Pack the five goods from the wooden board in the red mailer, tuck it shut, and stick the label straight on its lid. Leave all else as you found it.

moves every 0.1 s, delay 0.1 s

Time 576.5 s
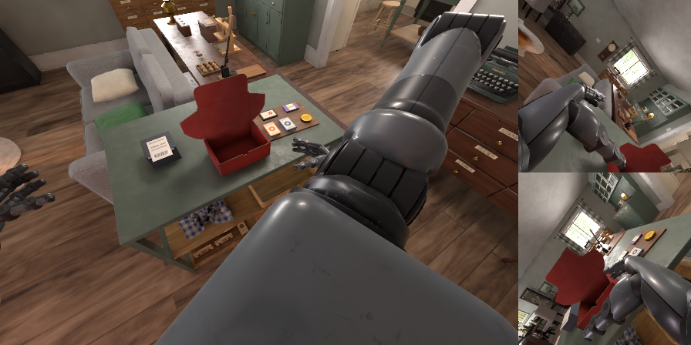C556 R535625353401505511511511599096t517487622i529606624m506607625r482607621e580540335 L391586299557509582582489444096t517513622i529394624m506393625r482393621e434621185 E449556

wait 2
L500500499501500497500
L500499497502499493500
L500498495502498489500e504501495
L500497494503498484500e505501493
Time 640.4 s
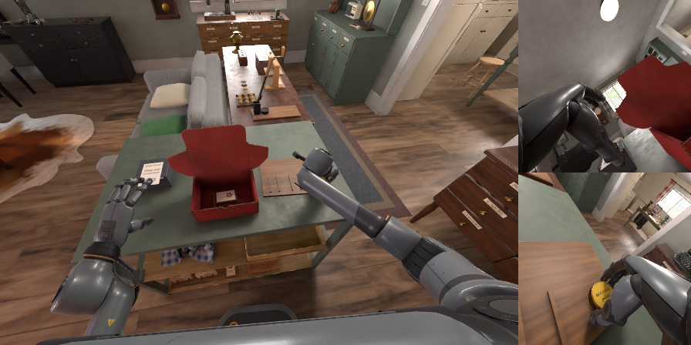C550 R566660373500600500577500563057t517508624i527581625m506582624r484582621e593609278 L424619321506557582496582443096t517513622i529394623m506393625r482393621e434608183 E496550

Rt500504500i500495500m500495500r500495500
Rt500499500i500500501m500495500r500495500
Rt500504500i500499500m500499500r500496500
Rt501511499i500495499
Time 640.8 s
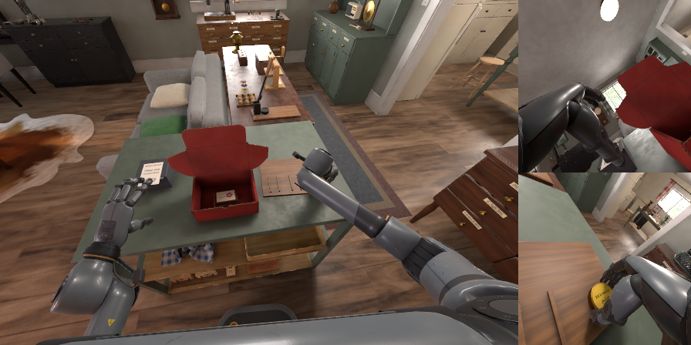C550 R566660373500600500577500563051t517510624i526578625m506578625r485576621e593609278 L424619321506557582496582443096t517513622i529394623m506393625r482393621e434608183 E496550

Rt501518498i499492498m500498499
Ri499492499m500496499
Rt501517498i499489499m500493499r500497500
Rm500492499
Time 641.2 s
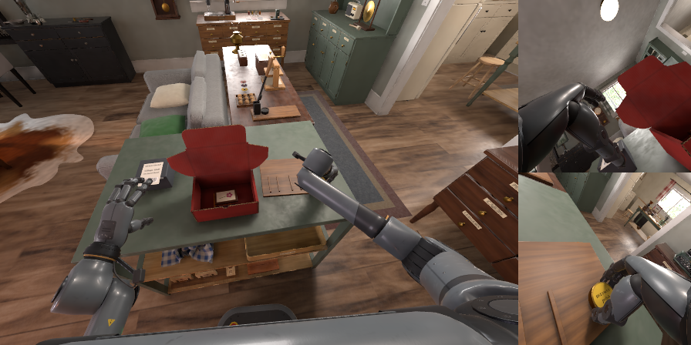C550 R566660373500600500577500563049t516513623i526578625m506579625r485573621e593609278 L424619321506557582496582443096t517513622i529394623m506393625r482393621e434608183 E496550

hold
hold
R500484499 L500496507498505497500t500498501i500502501m500503500r500503500
R497469498500499500500 L500492515495510493500t500492502i499508501m500508500r501508500
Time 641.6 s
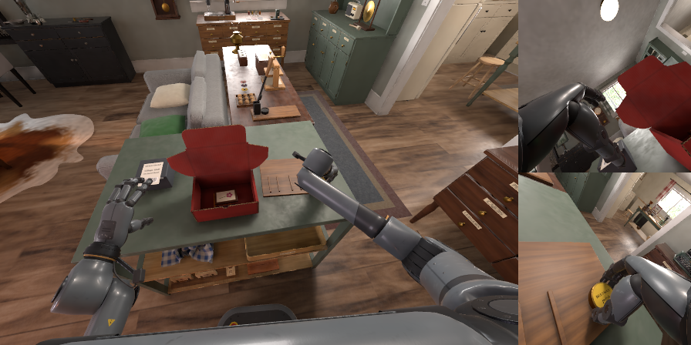C550 R566660372500600500577500563048t516513624i526577625m506578625r485571621e593609278 L424619322507558581496582442096t517513622i529394624m506393625r482393621e434608184 E496550

R486468495500495500500 L499490518494512491500t500489501i499511501m500512500r501512500
R473476490500491499500 L498491518494512491500t500489501i499511500m500512500r501512500
R463482486500487499500e499500501 L499490518495512492500t500488500i499511500m500512500r501512500
R456487483500485500500e497501502 L501490518495512492500t500488500i499512500m500512500r501512500
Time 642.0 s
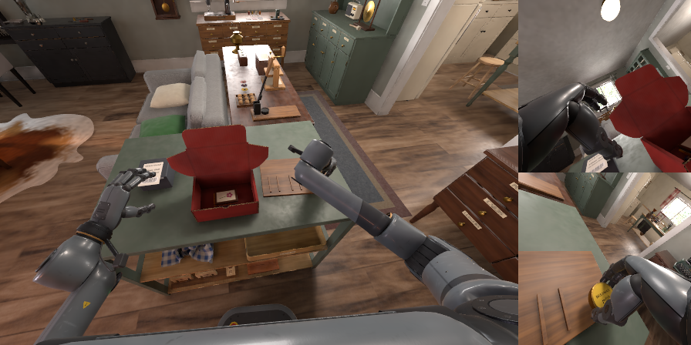C550 R558647369500600500571500570048t516513624i526577625m506578625r485571621e595608278 L425615329528562573496577436077t517500624i528407625m506407625r483407621e410603191 E496550

R453489481500484500500e494502503 L501490518494512492500t500488500i499511500m500512500r501511500
R451489481500484501500e492503504 L500491518494512492500t500496500i500502500m500501500r501506500
R451489482500484501500e490503506 L500491518495512492500t500484498i499509499m500504499r500504500
R452490482500484500500e488502507 L500491518495512492500t500498500i500502500m500502500
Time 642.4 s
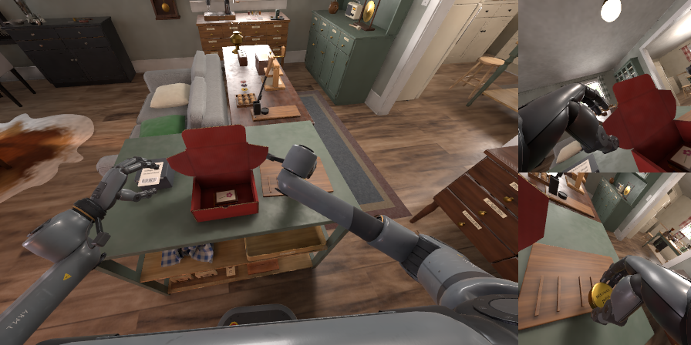C550 R537642361500600500552500585048t516513624i526577625m506578625r485571621e592609280 L425611337549563561493572431056t517489624i527417625m506416625r484419621e391593204 E496550

R452491484500484500500e485502509 L500490518495512492500t500491499i499507499m500505499r500501500
R451492485499484500500e483502511 L500490519495512492500t500505500i500498500m500501500
R450494487499484501500e480501513 L500491519494512492500t500504500
R449496489500484501500e479500513 L501492519494512492500
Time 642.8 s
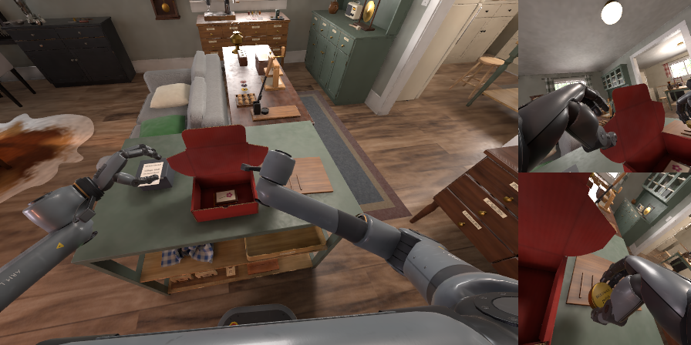C550 R516639355500600500530500595048t516513624i526577625m506578625r485571621e586610284 L426607345566560545488568427046t517483623i526422624m506420624r484420621e381584219 E496550

R449498492500484500500e477499514 L501492519495512492500
R449499494500484500500e474498515 L502492518495511492500
R448500494500483501500e473497514 L502493518494511492500
R448501494500484501500e473496513 L503494518494512493500
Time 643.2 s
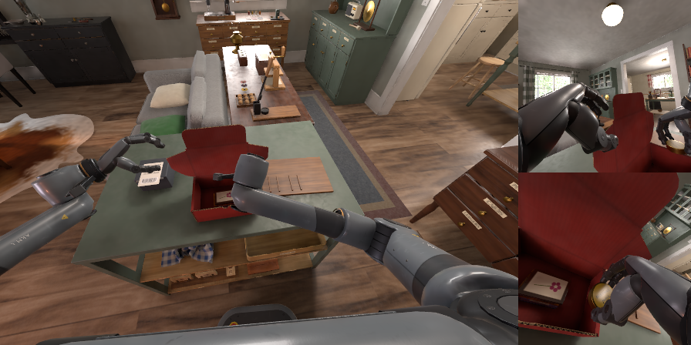C550 R494638351501600500506500600048t516513624i526577625m506578625r485571621e575610290 L427604352580554527483563424050t517486623i527420624m506420624r484420621e377578235 E496550

R452504495500485501500e473495511 L504495518495512493500
R458509496500487501500e477497508 L506497518495512492500
R473522498500492501500e486501501 L509499518494512492500
R489533499500496501500t503517498m500493498e495505495 L510500518494512492500
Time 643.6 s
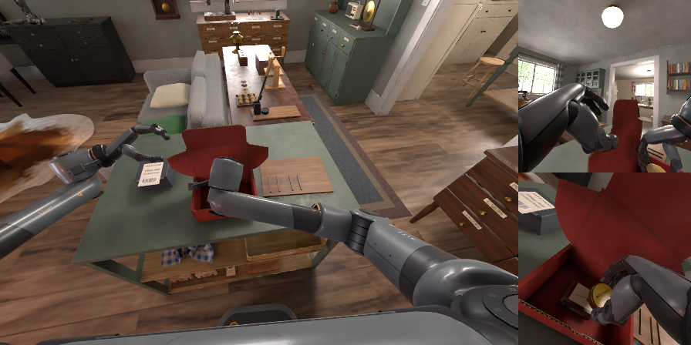C550 R474641349500600500485500599048t516513624i526577625m506578625r485571621e564608295 L430602359589545507477560423050t517487623i527420624m506420624r484420621e380579252 E496550

R498530500 L511500518495512492500
R501521500 L511500516495511493500
R501510500 L507500509497506496500
L502500503499502499500
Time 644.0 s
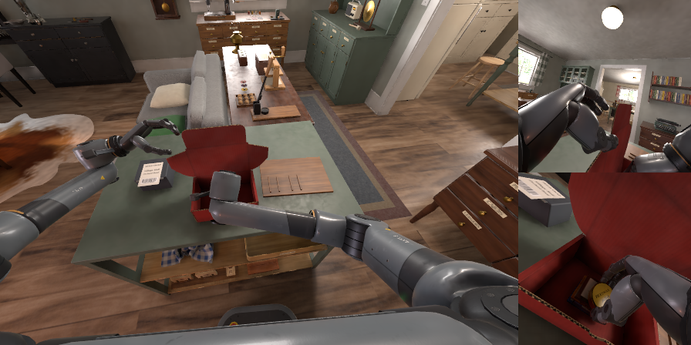C550 R472653349500600500483500599048t518512624i526577625m506578625r485571621e562610293 L434602366593534489470556423050t517487623i527420624m506420624r484420621e387583268 E496550

hold
L500499499
hold
hold
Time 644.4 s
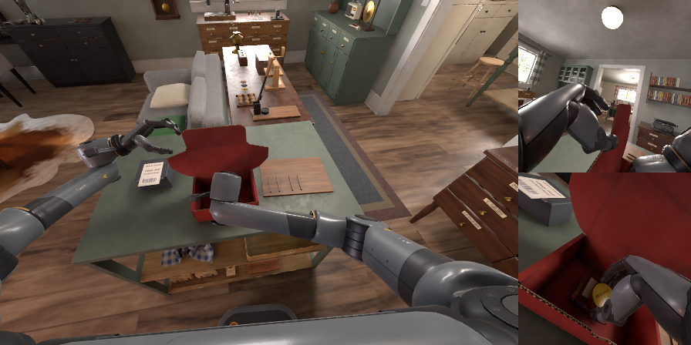C550 R473653349500600500483500599048t518512624i526577625m506578625r485571621e562610293 L434602366593534488470556423050t517487623i527420624m506420624r484420621e388583270 E496550

hold
R501500500
Rt500517498
hold
hold
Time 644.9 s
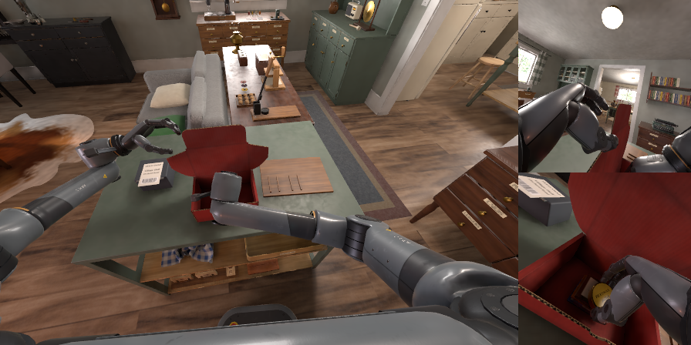C550 R473653349500600500483500599048t517512624i526577625m506578625r485571621e562610293 L434602366593534488470556423050t517487623i527420624m506420624r484420621e388583270 E496550

R500501500
R500503500
R500505499
R500506499
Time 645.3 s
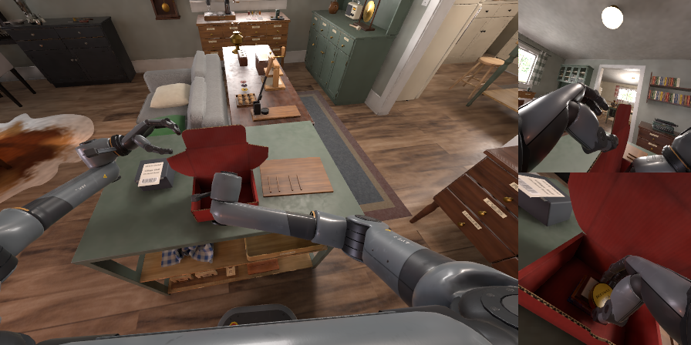C550 R473653350499600500483500599048t516513624i526577625m506578625r485571621e562610293 L434602366593534488470556423050t517487623i527420624m506420624r484420621e388583270 E496550

hold
hold
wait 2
Rt503517498 L515500502504500501500
R501506500 L529500503508500502500
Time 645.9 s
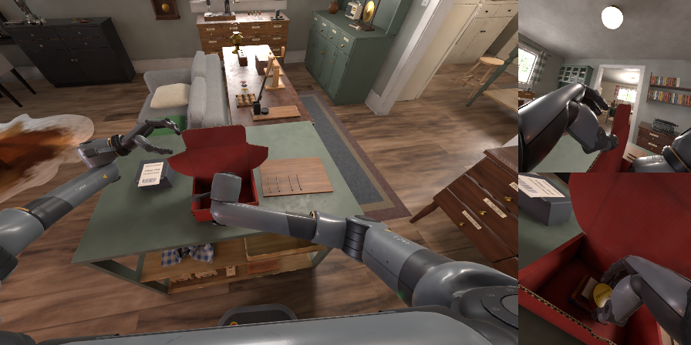C550 R473654350499600500483500599048t516513624i526577625m506578624r485571621e562610293 L435602366593534489470557423050t517487623i527420624m506420624r484420621e388583271 E496550

R501506500 L530500503511499503500
L523500502512499504500
L514500501514500505500
L507500499516500505500
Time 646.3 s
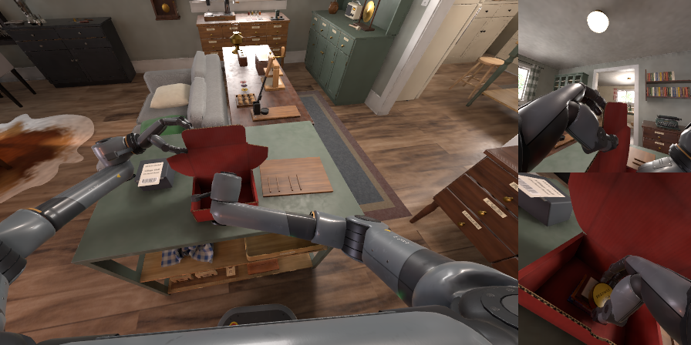C550 R472654350499600500483500599048t516513623i526577625m506578624r485571621e562610293 L446602367591541495467567434050t517487623i527420624m506420624r484420621e389586271 E496550

L504499498517500505500
L502499497517500505500
L501500497518500505500
L501501497518500505500
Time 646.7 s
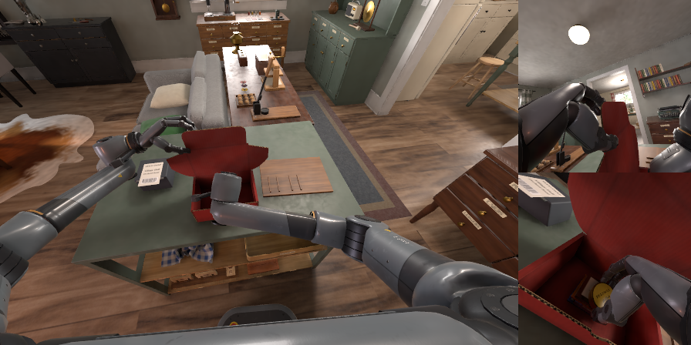C550 R472654350499600500483500599048t517512623i526577625m506578624r485571621e562610293 L448601366588548507461579453050t517487623i527420624m506420624r484420621e390587270 E496550

L502501497517500506500
L502502496517500506500
L501502495518500505500
L502503495518500505500t497500501i500501501
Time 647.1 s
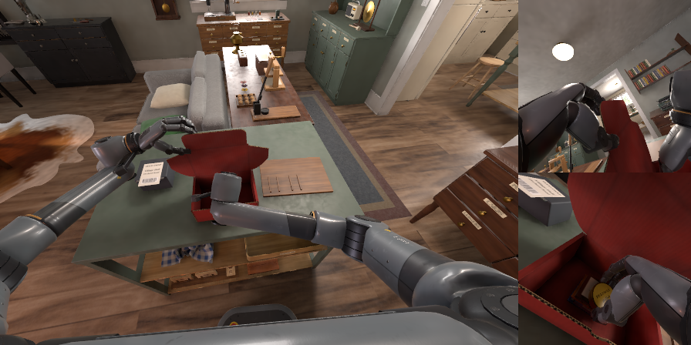C550 R473654350499600500483500599048t517513623i526577625m506578624r485571621e562610293 L448602365583551522453586478051t519487623i527419624m506420624r484420621e389589267 E496550

L502504496517500506500
L502505496517500506500t495500500
L503507496518501506500i500503500
L503508496518501506500t494500499
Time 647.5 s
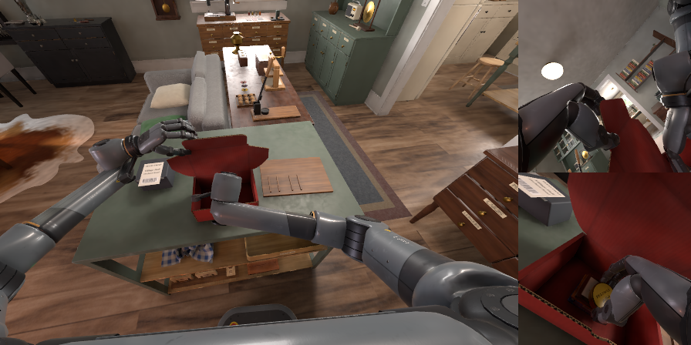C550 R473654350499600500483500599048t517513623i526577625m506578624r485571621e562610293 L449603363579551534447585497050t519485624i527418625m506420624r484420621e389591265 E496550

L503509496518500506500t497497499i500502499m500501500
R500507500 L503510497518500506500t499493499i500504499m500502500
L503511497517500506500t499493499i500505500m500503500
R501506500 L503513497517500506500t499497500i500505500m500501500
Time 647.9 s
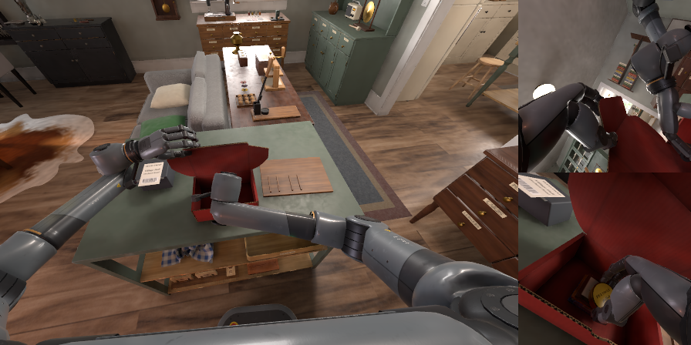C550 R472654350499600500483500599048t517513623i526577625m506578624r485571621e562610293 L449606361575545549440577521045t519480623i527417624m506422624r484420621e390594261 E496550

L502516498514501505500t499501500
R501507500 L502519499510501504500t499504500
L501525502503500502500t499505500m500499500
L500529503497500500500t499501500i500504500m500501500r501507500
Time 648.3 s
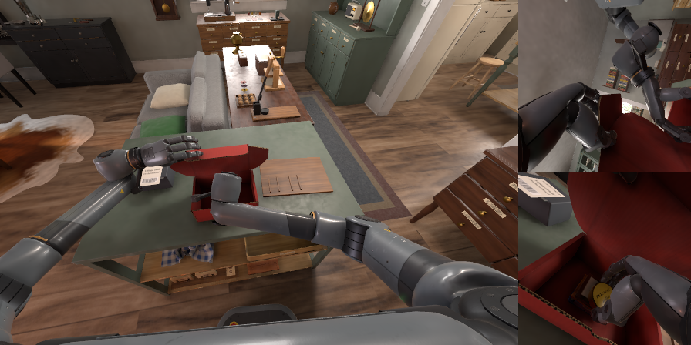C550 R472654350499600500483499599048t517513623i526577625m506578624r485571621e562610293 L450611360573541555436570533045t518480623i527417625m506422624r484420621e391596260 E496550

L500521503t499505500i500503500m500498500r500500499
Li500504500r500499500
Li500505500
L500503502
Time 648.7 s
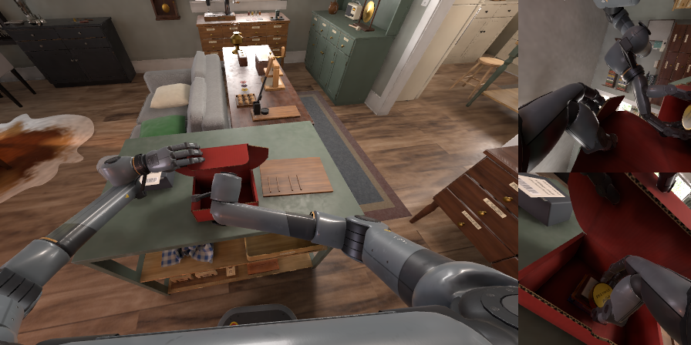C550 R472654350499600500483500599048t517513623i526577625m506578624r485571621e562610293 L450617360573542554437571531050t517485623i527417625m506420624r485421621e393598261 E496550

Rt502513499i499493499m500495499 L499501502498499500500i499506500r500499500
R501506500t501504500i500497500m500498500 L492491502492500498500t500501501
R501504500t500499500i500501500m500501500r500501500 L484480501485500496500
R501503500t500499500i500501500m500501500r500502500 L479478500483499495500i499506500
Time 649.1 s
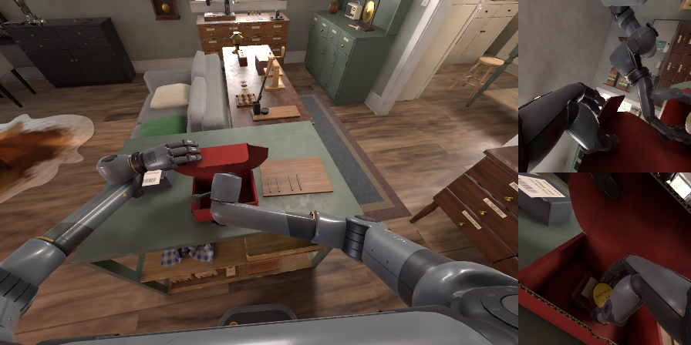C550 R472654350499600500483500599051t517511624i526577625m506579624r485571621e562610293 L447612359575545549439576523051t517487624i527420625m506420624r484420621e390596260 E496550

R500501500t500499500i500502500m500502500r500503500 L477481498483497494500
Rt500498500i500502500m500503500r500503500 L476488497484494494500
R501498499t500495500i501507500m500506500r499507500 L475494496485493494500i500501500
R501491499t500494500i501509500m500509500r499513500 L475498496485492494500i500497500
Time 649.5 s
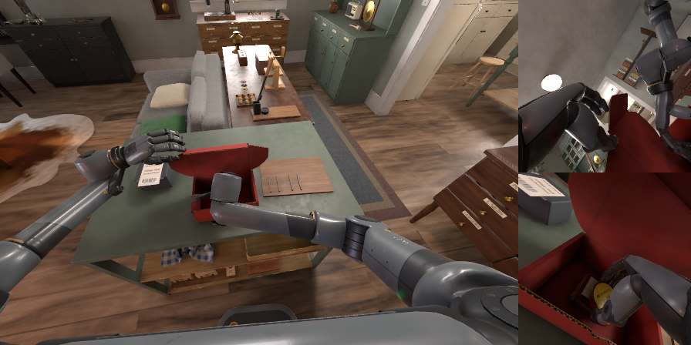C550 R473654349500600500483500599054t517509624i527579625m506581624r485574621e562610293 L438607358575549544444583502048t517487624i526424625m506420624r484420621e387592257 E496550

R501484499t500497500i501507500m500506501r499512500 L474499496485491493500i500496500
R503475495t499500500i500503500 L473499495485491493500
R505470491t500501500m500499500 L475499496487492494500
R504479493t500501500 L486499497492495497500
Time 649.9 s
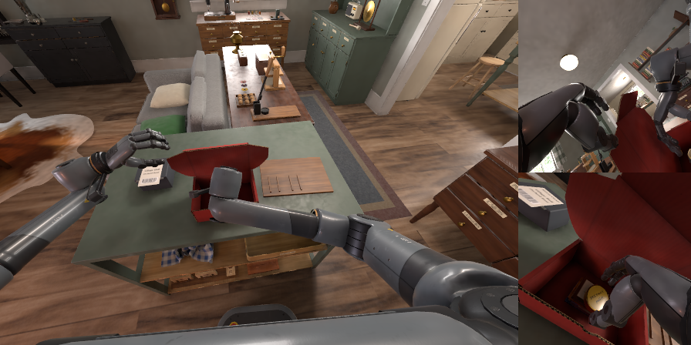C550 R474644347499600500483500599065t517506624i527587625m506588625r484587621e564610293 L425607356575552542455586474050t517487624i527421625m506420624r484420621e383588248 E496550

L496500499
Ri500499500
hold
hold
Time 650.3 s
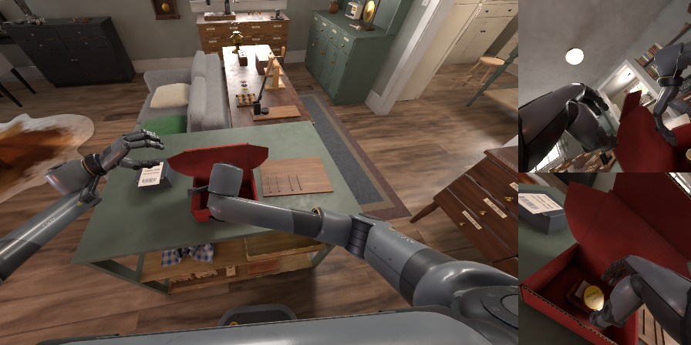C550 R474642347499600500483500599064t517506624i527587625m506587624r484587621e564609293 L424607356574552542456585471050t517487624i527420625m506420624r484420621e382587247 E496550

hold
R499500498
hold
hold
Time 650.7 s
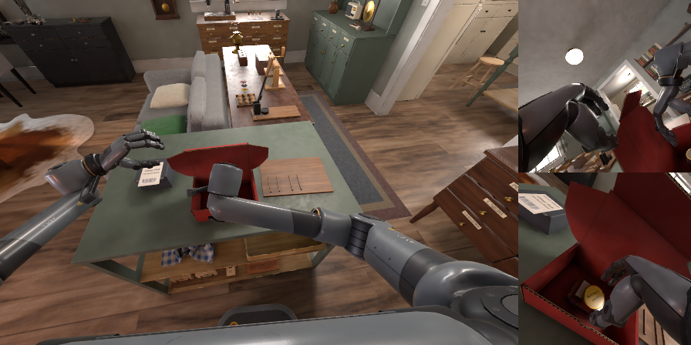C550 R474642346500600500483500599064t517506624i527587625m506587624r484587621e564609293 L424607356574552542456585471050t517487624i527420625m506420624r484420621e382587247 E496550

R500500500
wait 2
R514493501500501504500t500506500i500496500m500494500r501494500 L493500499494496497500t500495500i500505500m500505501r501506500
R528488503500502508500t500511500i499490500m500489500r501489500e532501492 L486500498488492494500m500510501r501510500
R539489505500502510500t500512500i499490500m500488500r501488500 L486500498485491494500t500495500i500505500m500506500r500505500
